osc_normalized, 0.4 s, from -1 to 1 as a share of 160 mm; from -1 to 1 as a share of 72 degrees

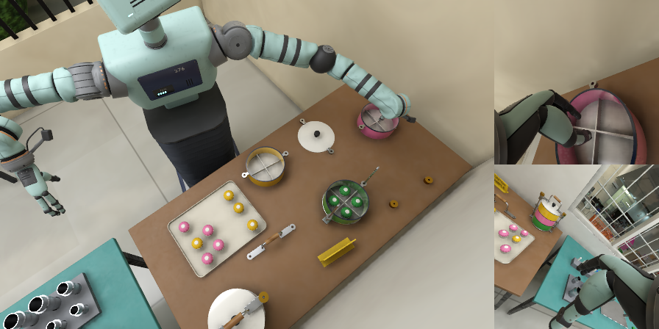R 366 -389 334, 0 0 -100, 100 0 0, 81, tips 13 -10 103, 18 89 104, 3 90 105. L 360 726 66, 0 0 -100, 79 -61 0, 14, tips 13 -21 105, 13 -57 105, 5 -37 62. Base. Camera 794 34 1020, -41 11 -90, 36 93 -6

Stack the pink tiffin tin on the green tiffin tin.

[0.000, 0.000, 0.000, 0.000, 0.000, 0.000, -1.00, 0.000, 0.000, 0.000, 0.000, 0.000, 0.000, 0.000, 0.000, 0.000, -0.006, -0.002, -0.217, -0.002, 0.002, 0.014, 0.78, 0.000, -0.023, -0.002, 0.003, 0.020, -0.004, 0.000, 0.000, 0.000, 0.000, 0.000, 0.000]
